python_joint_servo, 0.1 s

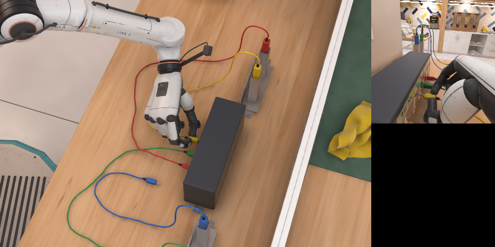R joints -21 58 71 -90 102 137, 750 6 842, 41 -45 -79, -41 -87 28, 0, tips 25 51 154, 27 79 157, 9 64 89, -14 62 79, -31 60 72. Torso joints 481. Base. Camera 803 -784 2305, -4 50 -86, 100 4 -2
arm.servo_j([-0.370, 1.008, 1.235, -1.578, 1.772, 2.388])
arm.gripper.move(0.000)
arm.move_thumb(0.025, 0.051, 0.154)
arm.move_index(0.027, 0.079, 0.157)
arm.move_middle(0.009, 0.064, 0.089)
arm.move_ring(-0.014, 0.062, 0.079)
arm.move_little(-0.031, 0.060, 0.072)
torso.move(0.481)
base.move(0.000, 0.000, 0.000)

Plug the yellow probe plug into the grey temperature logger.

arm.servo_j([-0.366, 1.012, 1.225, -1.580, 1.770, 2.383])
arm.move_thumb(0.026, 0.060, 0.150)
arm.move_index(0.028, 0.069, 0.150)
arm.move_middle(0.009, 0.064, 0.088)
arm.move_little(-0.031, 0.060, 0.071)
